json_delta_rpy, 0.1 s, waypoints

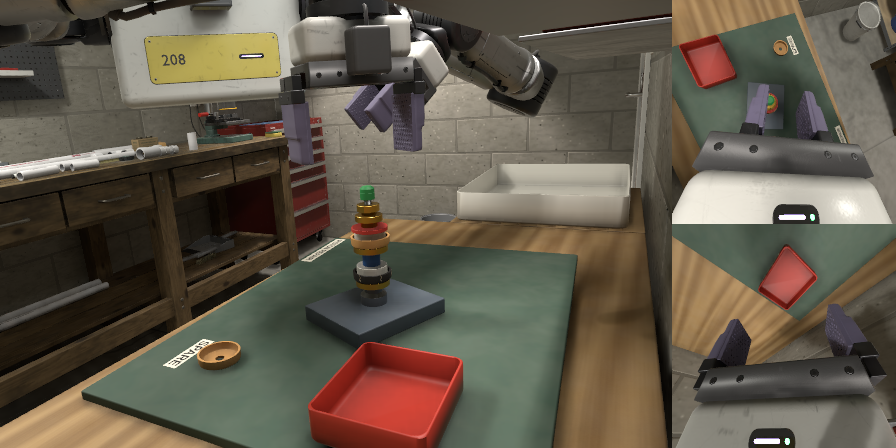R 513 52 267, 0 0 -100, 0 100 0, 94. L 344 145 285, 9 -76 -64, -98 -17 6, 36. Base. Camera 920 -123 306, -91 33 -25, 36 93 -8

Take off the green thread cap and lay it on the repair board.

{"right": {"position": {"x": 0.4, "y": -0.5, "z": 0.6}}, "left": {"position": {"x": 3.9, "y": 9.4, "z": -7.1}, "rotation": {"roll": 4.6, "pitch": -2.3, "yaw": -0.9}}, "base": {"forward": 0.7, "left": -0.7, "turn_left": 0.0}}
